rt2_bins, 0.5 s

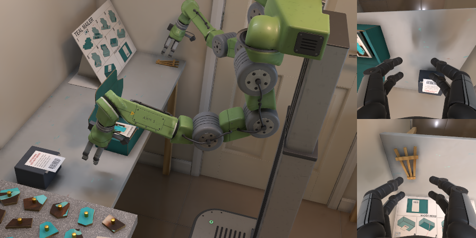R 536 -576 96, 38 -2 -93, -8 100 -5, 54, tips 19 -35 146, 18 35 147, -18 35 147, -18 -35 147. L 551 267 126, 30 -15 -94, 5 99 -14, 59, tips 19 37 147, 18 -38 147, -18 -37 147, -18 38 146. Base. Camera 62 1290 1135, 16 -78 -61, -96 -26 7

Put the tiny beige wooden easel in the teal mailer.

0 145 112 91 129 129 128 147 128 128 128 128 128 128 128 128 128 128 128 128 128 128 128 128 128 128 135 128 128 128 128 128 128 128 128 128 128 128 128 128 128 128
